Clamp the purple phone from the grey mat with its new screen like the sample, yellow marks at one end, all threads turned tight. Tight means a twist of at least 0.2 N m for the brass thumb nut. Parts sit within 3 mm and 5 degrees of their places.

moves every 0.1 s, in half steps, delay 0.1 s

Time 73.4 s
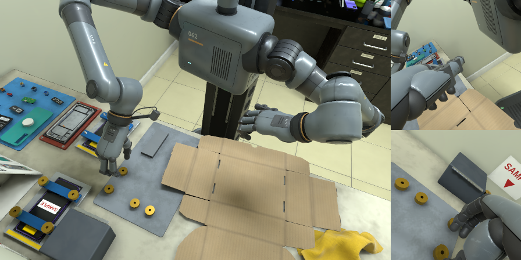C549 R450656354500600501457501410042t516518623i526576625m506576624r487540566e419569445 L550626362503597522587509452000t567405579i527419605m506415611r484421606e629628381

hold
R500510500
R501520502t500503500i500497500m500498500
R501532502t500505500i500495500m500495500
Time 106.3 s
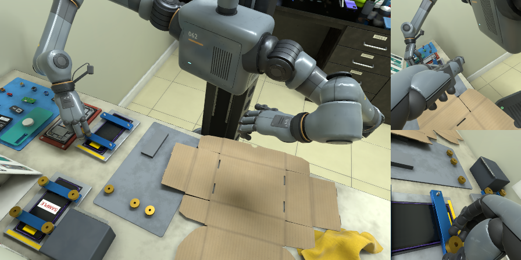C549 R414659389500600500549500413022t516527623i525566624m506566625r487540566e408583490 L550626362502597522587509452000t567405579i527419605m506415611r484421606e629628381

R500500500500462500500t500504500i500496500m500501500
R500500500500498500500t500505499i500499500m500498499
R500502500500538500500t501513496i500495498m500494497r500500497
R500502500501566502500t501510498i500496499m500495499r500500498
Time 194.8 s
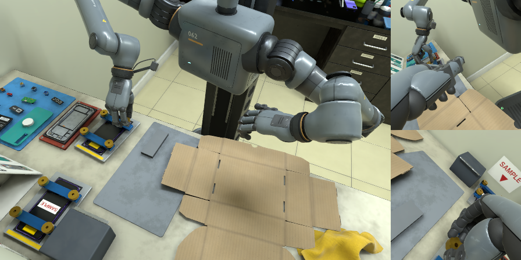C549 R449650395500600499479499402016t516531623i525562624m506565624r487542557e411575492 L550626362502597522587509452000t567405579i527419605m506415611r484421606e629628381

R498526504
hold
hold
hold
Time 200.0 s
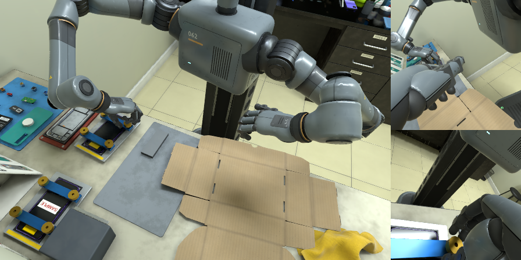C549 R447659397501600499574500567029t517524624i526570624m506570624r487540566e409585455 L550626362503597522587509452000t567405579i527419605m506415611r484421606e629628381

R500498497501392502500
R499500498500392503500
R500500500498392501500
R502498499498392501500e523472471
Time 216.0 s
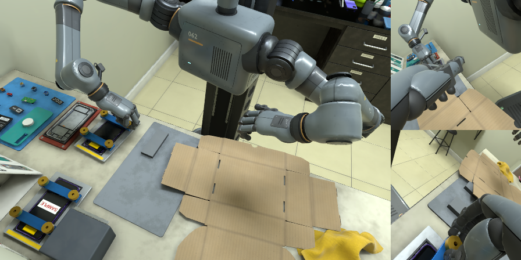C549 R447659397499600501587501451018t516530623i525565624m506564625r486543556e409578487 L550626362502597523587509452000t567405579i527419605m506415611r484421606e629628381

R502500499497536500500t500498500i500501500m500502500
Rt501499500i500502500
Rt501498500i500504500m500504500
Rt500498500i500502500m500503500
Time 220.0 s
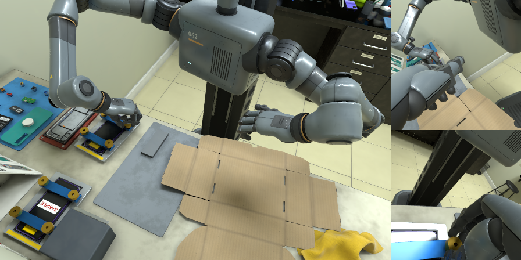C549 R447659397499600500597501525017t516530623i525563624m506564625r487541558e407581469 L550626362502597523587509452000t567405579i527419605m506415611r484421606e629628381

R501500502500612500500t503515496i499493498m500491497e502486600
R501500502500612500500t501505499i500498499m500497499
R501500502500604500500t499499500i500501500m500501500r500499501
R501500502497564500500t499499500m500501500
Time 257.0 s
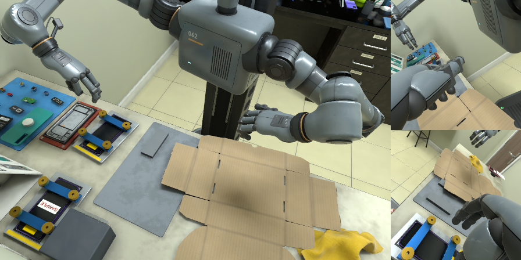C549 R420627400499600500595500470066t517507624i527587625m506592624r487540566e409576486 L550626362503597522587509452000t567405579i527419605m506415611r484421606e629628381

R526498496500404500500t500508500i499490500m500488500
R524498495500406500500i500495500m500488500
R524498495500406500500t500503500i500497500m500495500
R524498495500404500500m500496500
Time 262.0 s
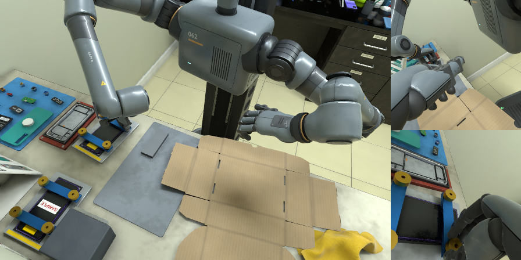C549 R446659395500600500447500585016t518530623i525561624m506564625r487541558e424567437 L550626362503597522587509452000t567405579i527419605m506415611r484421606e629628381

R504500502500534500500t502516495i499493498m500490496
R502502503500556500500r500501499
R501502502500542500500t502515496r500501499
R504500502500518500500i500495498
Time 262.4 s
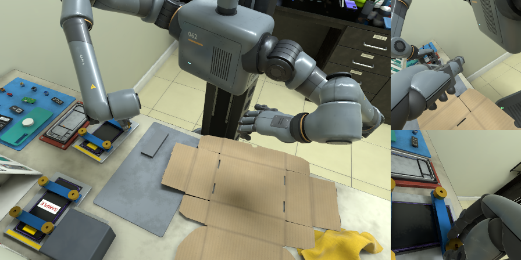C549 R445659395500600500472500596017t516529623i525560624m506565625r486542556e423570438 L550626362503597522587509452000t567405579i527419605m506415611r484421606e629628381

Rt506518495i500495498m500488495
hold
Rt504514496i500496499m500491496
Rt501504499i500498500m500497499
Rt500499500i500501500m500501500
Rt500498500m500501500
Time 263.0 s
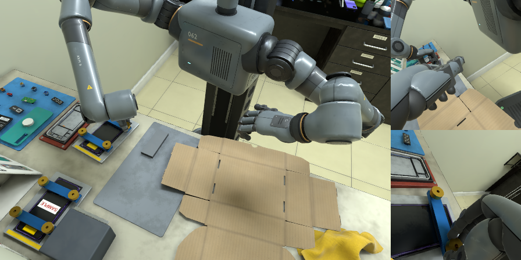C549 R445659395500600500474500596018t516528623i525560624m506565625r486543556e423570438 L550626362503597522587509452000t567405579i527419605m506415611r484421606e629628381

Rt500498500i500501500m500502500
Rt500498500i500502500m500502500
Rt500495500i501507500m500505500r500499502
Rt501495500i501510500m500505500r500499505
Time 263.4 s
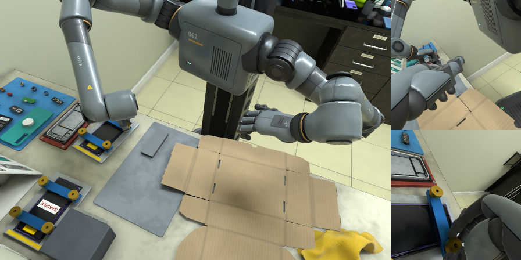C549 R446659395500600500474500597024t516526623i525564625m506568625r486543556e423570438 L550626362502597522587509452000t567405579i527419605m506415611r484421606e629628381

R500500500i501510500r500499505
Rt501499500i500504500r500499505
R498498501r500499505
R500488500m500500499r500499505
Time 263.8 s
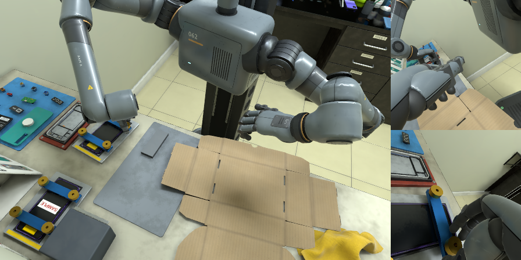C549 R446659395500600500474500597035t517521623i526573625m506572625r487541562e423570438 L550626362502597522587509452000t567405579i527419605m506415611r484421606e629628381

R500472500i500499500
R501446502
R503426508t500497500i500503500m500503500
R507416520t500491500i501508500m500509500e503456538
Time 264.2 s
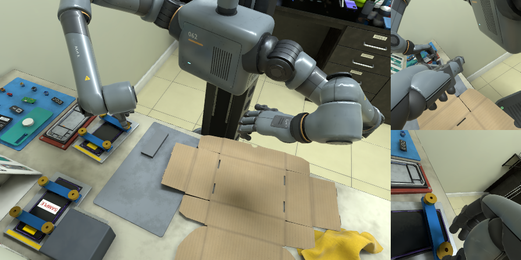C549 R446651395500600500474500597034t517522624i526572625m506572624r487540566e423567440 L550626362502597522587509452000t567405579i527419605m506415611r484421606e629628381

R512414531t500486500i501513500m500514500e503456545
R517420540t500483500i502516500m500517500e501462549
R516432543t500482500i502517500m500517500
R512450533t500484500i502517500m500517500
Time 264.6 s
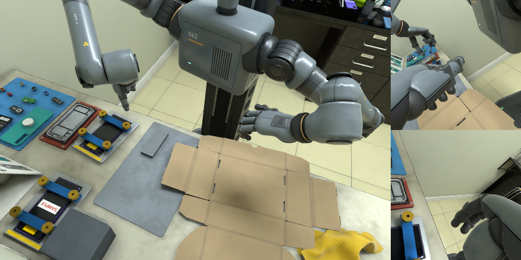C549 R449633403500600499474501597066t517506624i527588625m506588625r487540566e423558450 L550626362502597523587509452000t567405579i527419605m506415611r484421606e629628381

R508470521t500484498i501513499m500516500
R504486509
Ri500505499
hold
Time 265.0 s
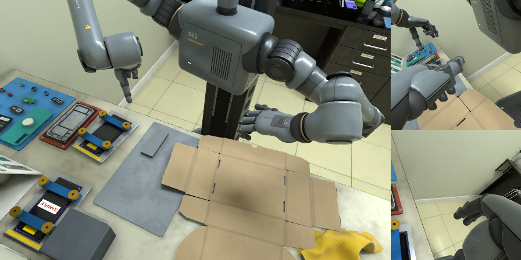C549 R451627407500600500474500597096t517488622i529603624m506606625r487540566e423555456 L550626362502597522587509452000t567405579i527419605m506415611r484421606e629628381

hold
hold
hold
hold
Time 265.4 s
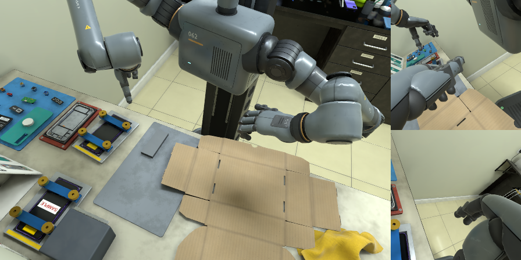C549 R451627407500600500474500597096t517487622i529606623m506607625r487540566e423555456 L550626362502597522587509452000t567405579i527419605m506415611r484421606e629628381

hold
hold
hold
hold
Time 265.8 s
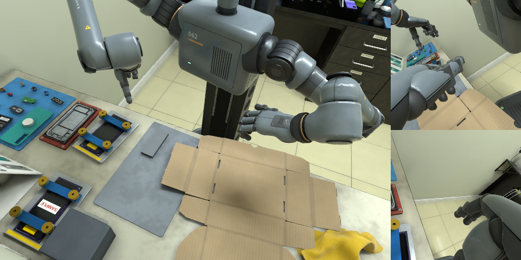C549 R451627407500600500474500597096t517487622i529606623m506607625r487540566e423555456 L550626362502597522587509452000t567405579i527419605m506415611r484421606e629628381

done
